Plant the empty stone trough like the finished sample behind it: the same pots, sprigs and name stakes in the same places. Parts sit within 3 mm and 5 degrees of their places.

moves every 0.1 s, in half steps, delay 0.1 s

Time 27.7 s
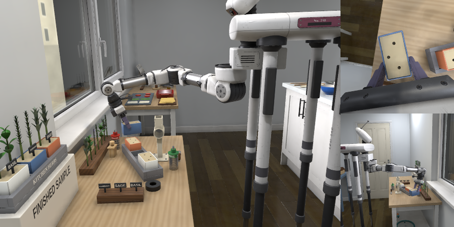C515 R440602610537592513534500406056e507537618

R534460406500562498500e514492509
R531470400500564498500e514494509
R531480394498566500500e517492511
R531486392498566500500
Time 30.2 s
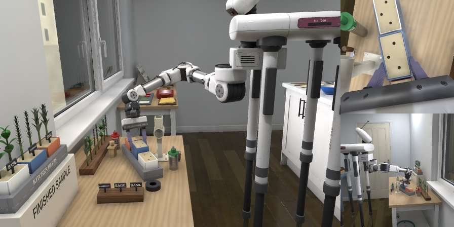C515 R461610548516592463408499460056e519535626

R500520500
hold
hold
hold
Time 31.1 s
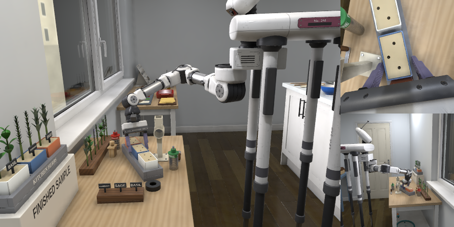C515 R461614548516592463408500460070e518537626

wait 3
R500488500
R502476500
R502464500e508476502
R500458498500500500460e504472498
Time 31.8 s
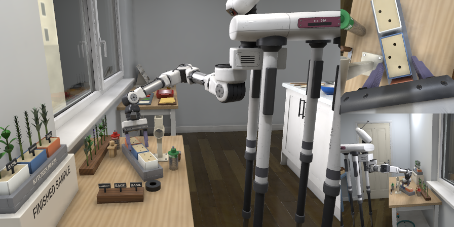C515 R461611548516592463408499460070e519536627

R495462484502492500460
R492474464504482502460
R491482432508466506500
R494484404512454509500e415478432
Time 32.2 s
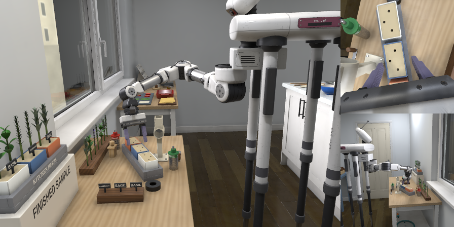C515 R460604543518593466412499452064e516532624

R503488386515448511467e408474416
R511492381517446515500e412474404
R516498379515446517500e419476398
R520500377513448517500e427480393
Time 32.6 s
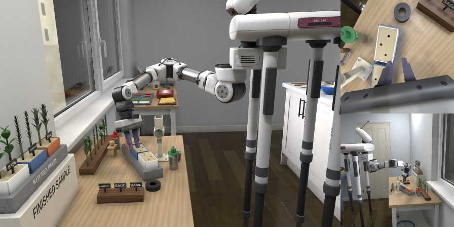C515 R461602520518597484437500423024e498527608

R524504377509448518500e435486389
R524506377507448520500e443494385
R520508375505448520500e450498380
R518510377505448518500e458506380
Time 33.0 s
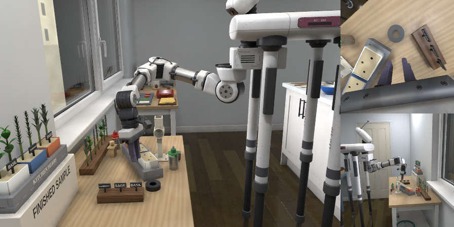C515 R466602494509600497470499405024e484524584

R513512391503454514500e471506393
R508514414500462510500e482508417
R504516448498476506500
R501516476
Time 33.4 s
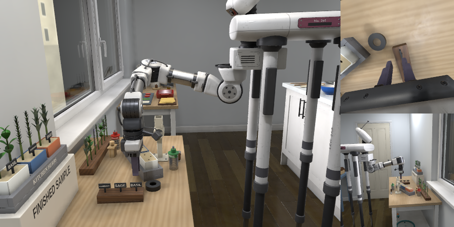C515 R468605472500600500501500400024e477525562

R500510492500498500500
hold
hold
hold
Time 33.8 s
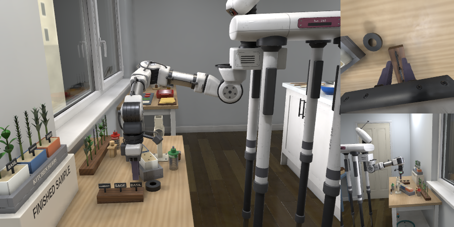C515 R468607471500600500503500400024e476527558

hold
R496516502
R494534502
R496540500
R500534500
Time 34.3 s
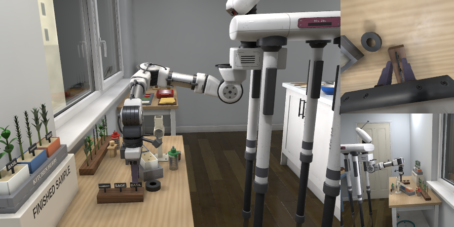C515 R467611471500600500503500400024e476529558

R500518500
hold
hold
R500502500500500500476
hold
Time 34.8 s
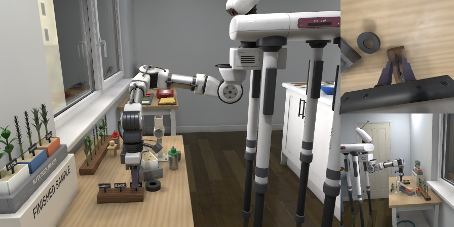C515 R467615471500600500503500400024e475532558

R500500500
hold
hold
hold
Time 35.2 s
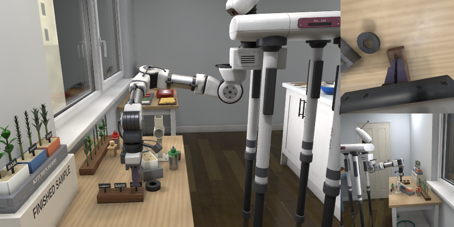C515 R467615471500600500503500400003e475532558

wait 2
R500490500
R500478500e502484504
R500462500e504476504
R500452502500502500500e506472508
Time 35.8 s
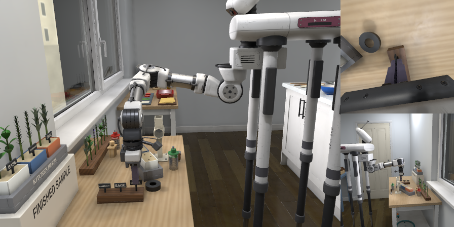C515 R467610471500600500503500400003e475529558

R503450512500510500500e509470518
R507452528500520500500e513464531
R510454554500540500500e521458555
R516456577500556500500e527460575
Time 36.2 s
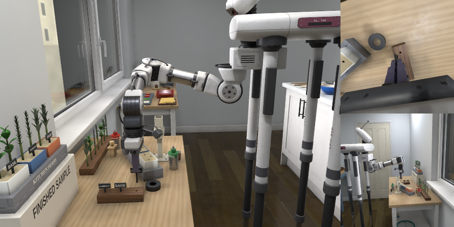C515 R468601475499600499493499400003e477524562

R518464591500564498500e528486597
R516472597500566498500e533496599
R517480599500568498500e539504600
R519484601502568500500e545508600
